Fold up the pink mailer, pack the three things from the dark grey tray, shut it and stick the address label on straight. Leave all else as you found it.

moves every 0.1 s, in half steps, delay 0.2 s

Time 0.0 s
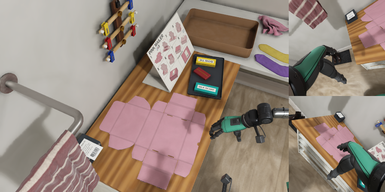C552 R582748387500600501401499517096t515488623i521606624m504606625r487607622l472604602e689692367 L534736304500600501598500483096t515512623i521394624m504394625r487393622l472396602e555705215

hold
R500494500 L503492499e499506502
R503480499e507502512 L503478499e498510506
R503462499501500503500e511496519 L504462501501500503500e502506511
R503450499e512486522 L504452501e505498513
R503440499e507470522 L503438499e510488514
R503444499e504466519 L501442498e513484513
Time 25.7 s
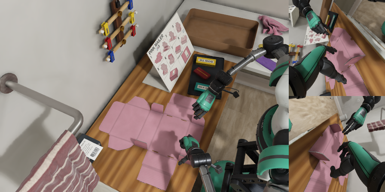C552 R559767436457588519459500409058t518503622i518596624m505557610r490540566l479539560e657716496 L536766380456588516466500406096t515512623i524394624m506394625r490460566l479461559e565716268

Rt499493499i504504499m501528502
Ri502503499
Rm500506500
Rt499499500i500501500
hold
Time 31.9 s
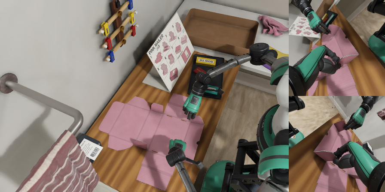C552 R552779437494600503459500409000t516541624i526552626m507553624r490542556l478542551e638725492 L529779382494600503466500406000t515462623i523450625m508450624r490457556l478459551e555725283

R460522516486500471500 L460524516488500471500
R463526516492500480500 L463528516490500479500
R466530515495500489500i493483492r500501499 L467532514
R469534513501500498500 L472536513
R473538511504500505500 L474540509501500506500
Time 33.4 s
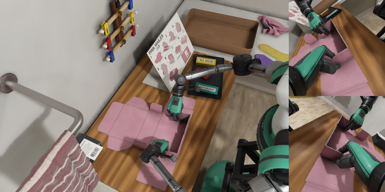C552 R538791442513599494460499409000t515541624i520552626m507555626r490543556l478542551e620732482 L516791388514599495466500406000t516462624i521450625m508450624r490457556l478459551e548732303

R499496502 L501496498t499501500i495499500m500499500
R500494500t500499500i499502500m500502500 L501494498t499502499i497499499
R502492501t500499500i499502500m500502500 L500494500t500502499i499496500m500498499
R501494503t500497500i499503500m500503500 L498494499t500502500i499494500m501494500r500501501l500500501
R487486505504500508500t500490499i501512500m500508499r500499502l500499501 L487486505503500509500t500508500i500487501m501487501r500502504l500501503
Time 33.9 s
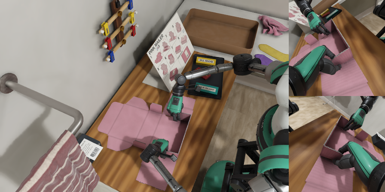C552 R538790442513599494459500409002t515539624i520555626m507557626r490543556l478542551e620731482 L516790388513599495466500406001t515466624i519450625m508450624r490457556l478459551e548732303

R468470512510498521500t500488500i502513501m500510500r500498506l501498505 L469470513509500523500t500510501i502485501m500485502r500501503
R452460518514498533500i502510500m500508500r500499504l500498504e503480514 L453460519514498533500t500507500i503485501r500502506l501502506
R447460522516500537500i503504499m499504500r500499507l500499503 L446460519513498538500t500502501i502491500r500500504l500500504
R448470520513500528500i502500499l501498503 L448470520510500528500t500499500i501496499m499499500r500501503l500500503e492486502
R449478521507500514500r500499505 L449478519i501499499r500500502l500500502e487486523
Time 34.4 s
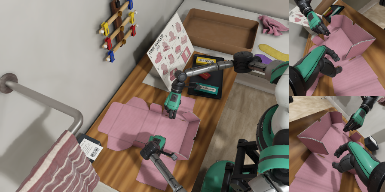C552 R531784445497600501460500408025t515527624i522567626m507567626r490541560l478540555e620729483 L509784390497600501466500406026t515475624i521435626m508433625r490459561l478460556e548730301

R449488521l501499503 L447488518502500504500m499500500r500500502
R447492522 L446492516i502500500r500500502
R447496522 L446494516r500500502l501500501
R447496522l500501501 L446494516m499500500
R462496518 L459496514
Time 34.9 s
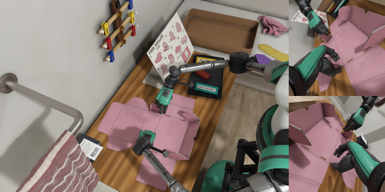C552 R516780451488599506460500408026t515526624i523567625m506567625r490540566l479538558e611726479 L493779395487599505466500406026t515473624i523433625m507433625r490459565l478460559e544727310

R482496509 L481498507
Rl500500501 Ll500501501
R501498498
hold
hold
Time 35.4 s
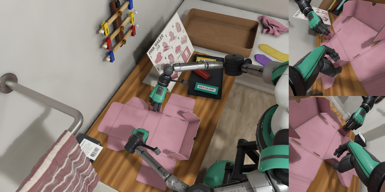C552 R511779454488599506460500408026t515526624i523567625m506567625r490540566l479539560e606725475 L488779397487599505466500406026t515473624i523433625m506433625r490459566l479461560e543726316

Rt500504500i500497500m500496500 L500500500t500498500i500503500m500504500
Rt500506500i500495500m500495500 Lt500496500i500505500m500505500
Ri500495500m500495500 Lm500505500
Rt500505500i500495500m500495500 Lt500496500i500505500m500506500
Rt500505500i500495500m500495500 Lt499497500i500505500m500505500
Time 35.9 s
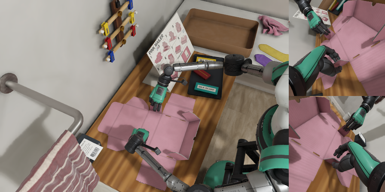C552 R510779453487599506460500408017t515531624i523563625m506563625r490540566l479539560e606725475 L488779397487599505466500406018t516470624i523437625m506437626r490459566l479461560e543726315

Ri500495500m500495500 Lt499497500i500505500m500506500
Rt500505500i500495500m500495500 Lt500497500i500505500m500506500
Rt500505500i500494500m500495500 Lt500496500i500505500m500506500
Rt500505500i500494500m500495500 Lt500496500i500505500m500506499
Rt500505500i500495500m500495500 Lt500496501i500506500
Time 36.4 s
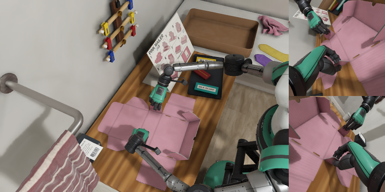C552 R511779454487599506460500408005t515536625i524557626m506557626r490540566l479539560e606725475 L488779397487599505466500406007t515466624i524443626m506445626r490459566l479461560e543726315

Rt501506498i499497499m500497498 Lt500498500m500501499
Rt502518492i498492496m500492495r500500498l500500498 Lt501489496i499505497m500505497r500500499l500499498
Rt504529486i497487493m499488492r500500497 Lt503478490i497509495m499511494r500500497l501500497
Rt504530485i497486493m499486492l501500497 Lt504470486i496512493m499514492
Ri496486493r500500497l501501497 Lt504473487r500500497l501499497
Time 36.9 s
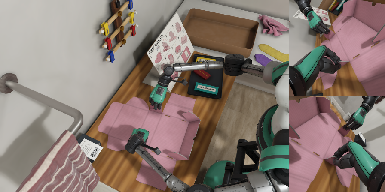C552 R511779454488599506460500408000t515540624i524552625m507553625r490540564l479539558e606725475 L488779397487599505466500406000t515462624i523449625m506449625r490459565l479461558e543726315

Rr500500497 Lt504473487i498513494m499515492r500500497l501500497
Rl500500498
Rr500500497l500500498 Lr500500497l500500498
hold
Ri498485494r500500497l500501498 Lr500499497l500500498
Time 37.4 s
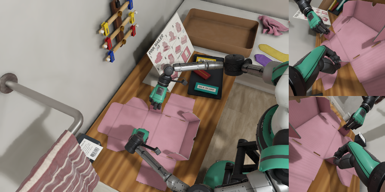C552 R511779453487599506460500408000t514541624i522552625m505553625r491540560l479540554e606725475 L488779397487599505466500406000t516462624i525449625m507449625r490460560l479461554e543726315

R503498499502500504500 L501500498501500503500
R507498497506500516500 L508500496506500516500l500499498
R515500496513500528500r499501499l500501498 L515500496510500528500r499499498
R520500492517502536500 L522500493513500538500
R523500491516500537500 L523502491513500538500
R524506490516500537500m500486492r500501499l500501499 L523506491513500538500i495512495r500498499l500499499e526506433
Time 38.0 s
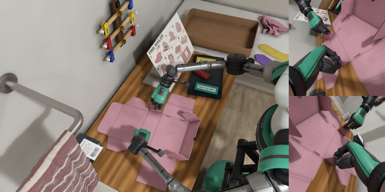C552 R511779453478597510460500408000t514540624i523552625m505553625r490540558l479541552e612727479 L489779397477597508466500406000t516462624i525449625m507449625r490459557l479460552e545728309

R523510491516500537500 L524512492513500538500
R528516487516500537500e562506522 L528518490513500538500
R533520486515500534500r500502499 L532522488513502535500
R537524484512500525500 L538524487510502528500
R539526485507500514500 L539528485506500516500
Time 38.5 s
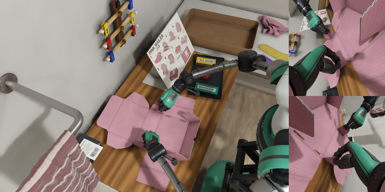C552 R516779451445580524460500408000t514540624i523552625m507553625r490542556l478542551e631730488 L494778395443580520467500406000t514462623i522450625m507449625r490457556l478459551e553730290

R536530486501498496500 L536530486498500496500
R532534488493500481500 L531534487492500480500
R526538491488500468500 L524540490487500469500t506472486
R522542493486500464500 L520544492486500464500
R516546494486500467500 L514548493486500467500
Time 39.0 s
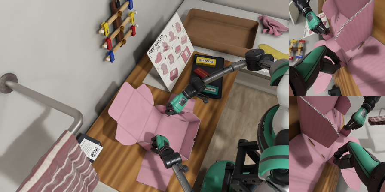C552 R525782447441577525460499408000t513540624i523552626m507552624r490543556l478542550e637730489 L503782392441578522466500406000t513462624i522450625m507450624r490457556l478459551e556730285

R511546495487500472500t507529486i496485493m498488494 L509546494490498472500
R504532498493500481500 L502532497
L497520498497498491500
Rt509531485 Lt507470486i499509495
R497518505
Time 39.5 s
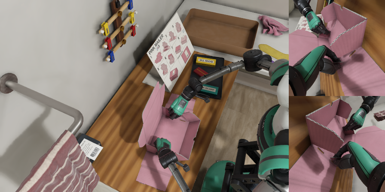C552 R529789444457588518460500408000t512539624i519552625m508551624r490544554l478542550e634731488 L508788391456589516466501406000t513463623i522451625m507451624r490456555l478459551e555731288

Lt505478492i499506497m498509496
R497520505 L494514498t501494498i499502500m499503499
R497522505 L494510498t500501500i499499501m501500500
L494506498t500501500i500499500m501499500
L494500501498500496500t501501500i500498500m501498500
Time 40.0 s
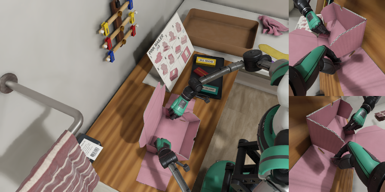C552 R529789444457588519460500408000t512539624i519551625m507551623r490543554l478542550e634731488 L508789391457589515466500406000t513465624i522450625m506450624r490456555l478459551e555731288

L494482501t501501500i499497500m500497500
Rt506531485 L499460502t501505500i500491501m500491500r500501502l500501501
L506434499t501511500i500485501m500485501r500502503l500501503
L512420496t501510500i501485500m500485501r500502506l501502506
L517422497501496496500t501505500i501489500m499490501r500501504
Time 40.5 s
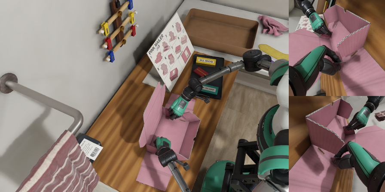C552 R529789444457588519460500408000t512539624i519551625m507551623r490543554l478542550e634731488 L508783390458590515466500406009t513468624i522445625m507444624r490457556l478459551e555730287

L518434498502492489500t501501500i501495500r500503504l500501503
L517456500505486479500i501498500r500502504l500500502
L512470501505480472500i501499500
L509480501507478468500l501500502
L511480502507476468500r500499501
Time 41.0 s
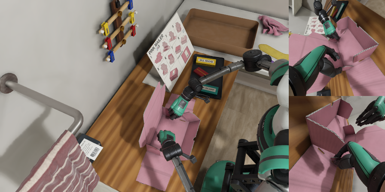C552 R529789444457588519460500408000t512539624i519551625m507551623r490543554l478542550e634731488 L514766389468594514476506403030t515476624i523431625m506431625r490461564l478461557e554724283

L512484501508476467500r500499501l500500502
L513484502508476467500r500499501l500500501e501490491
L513484502507476468500
L513482502507478468500
L514484500507478468500
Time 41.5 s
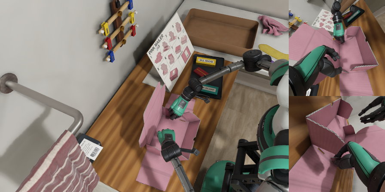C552 R529789444457588519460500408000t512539624i519551625m507551623r490543554l478542550e634731488 L519762389490598517497516401030t515476624i524431625m506431625r490460566l478461559e555722282

L512486501507478471500
L506492502505486482500
hold
hold
hold
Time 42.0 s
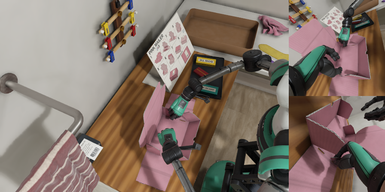C552 R529789444457588519460500408000t512539624i519551625m507551623r490543554l478542550e634731488 L523758389508597522517521404030t515476624i524431625m506431625r490460566l479461559e556721279

hold
hold
L495504504
L494504506
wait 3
Lt500501501i500499501
Lt500508502i499490502m499506497
Lt500520502i496478502m499519480
Lt501530499i495471499m500526460
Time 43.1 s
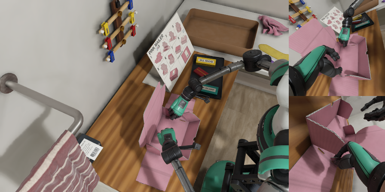C552 R529789444457588519460500408000t512539624i519551625m507551623r490543554l478542550e634731488 L522758389508597522516521404031t515476625i524430626m506431625r490460566l479461559e556721279

Lt501529497i495474497m500519458
Li495484496
Lt500509498m501500486
hold
hold
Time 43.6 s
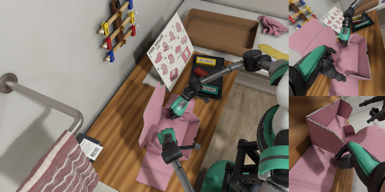C552 R529789444457588519460500408000t512539624i519551625m507551623r490543554l478542550e634731488 L522758389508597522516521404070t515511623i517395624m506458579r490460566l479461559e556721279

hold
hold
L492502502502492487500t500498501i499508502
L487504501504482476500t500493502i499514502
L484506502507476468500t500488501i500517501
L484504502508476470500t500487501i500512500
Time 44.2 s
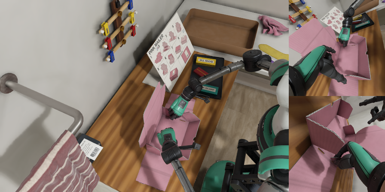C552 R529789444457588519460500408000t512539624i519551625m507551623r490543554l478542550e634731488 L522758389510597523518521404071t515512623i515396624m506457575r490460566l479461559e556722280

L484504502508476470500t500490500i500511500
L486504500507478468500i500512500
L487506501507478468500t500497498i500512500
L486506503506478470500t500492499i500510500
L484506502506476470500t500489500i500505500
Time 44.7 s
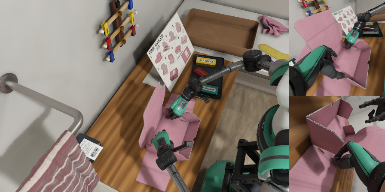C552 R529789444457588519460500408000t512539624i519551625m507551623r490543554l478542550e634731488 L520759389532588534545518412043t515496625i515420625m506457575r490460566l479461559e557723279

L487506501507476468500t500488500i500503500
L487506501508476470500t500489500
L487506501508478470500t500495500i500508499m500500499
L487508501507478468500t500501500i500501500m500499500
L487508501506478470500t500498500i500499500
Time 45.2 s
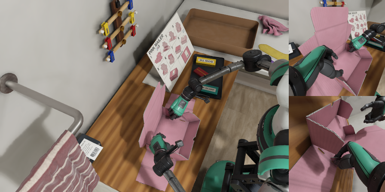C552 R529789444457588519460500408000t512539624i519551625m507551623r490543554l478542550e634731488 L518759390546575548565508425025t515482624i515427625m506457575r490460566l479461559e559725278

L487508501506478470500t500497500
L490508501508476470500
L490506501508476470500
L490508501507478468500
L490508501507478468500
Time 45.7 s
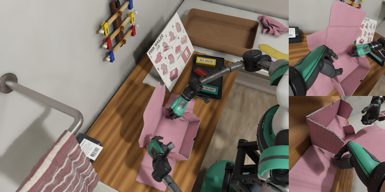C552 R529789444457588519460500408000t512539624i519551625m507551623r490543554l478542550e634731488 L516760390553557563579493439022t515479624i515428625m506456575r490460566l479461559e560726277

L492508502507478468500
L493508500506476470500e503492492
L492508502506476470500
L493508500508478470500
L494512501508478470500
